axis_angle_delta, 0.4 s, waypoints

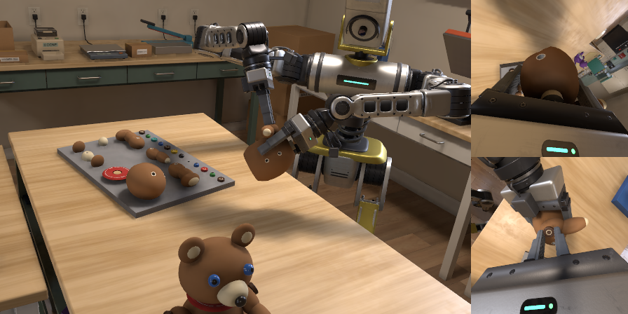R 505 -185 242, 25 36 -90, 96 5 28, 20. L 528 -168 155, 36 -69 -63, 76 -17 62, 98. Base. Camera 1607 17 625, -89 -22 -40, -28 96 8

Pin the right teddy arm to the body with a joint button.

right position: -0.1 -0.1 -0.3; rotation: -0.68 0.73 0.00 0.7; gripper: 0.0
left position: -0.1 -0.1 0.5; rotation: -0.79 -0.48 -0.38 1.7; gripper: 8.8
base: 0.0 0.0 0.0
